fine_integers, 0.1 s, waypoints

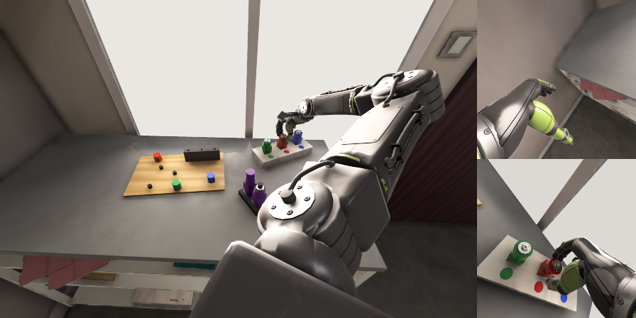R 203 -779 90, 1 -3 -100, 74 -68 3, 45, tips 15 17 124, 23 77 126, 6 77 126, -10 40 66, -22 39 59. L 579 111 232, 0 0 -100, -100 0 0, 96, tips 15 12 123, 21 -106 124, 4 -106 125, -13 -107 122, -28 -104 102. Base. Head -63 41. Camera 59 -78 570, 35 -67 -66, -89 -46 0
20315,-77891,9019,28461,12496,-137,4483,1490,1698,12422,2337,7676,12569,640,7686,12560,-977,3993,6568,-2151,3901,5930,57931,11073,23171,22216,-22205,-35,9600,1502,1196,12309,2111,-10564,12424,402,-10617,12530,-1256,-10691,12154,-2815,-10435,10223,0,0,0,-10913,7196

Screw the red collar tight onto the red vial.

20410,-77867,9031,27607,14277,-98,4528,1482,1706,12435,2431,7708,12566,636,7733,12558,-979,3993,6579,-2134,3906,5890,57954,11055,23156,22220,-22205,-22,9600,1501,1196,12309,2112,-10564,12424,402,-10617,12530,-1257,-10692,12153,-2816,-10435,10223,-1,0,1,-10899,7195
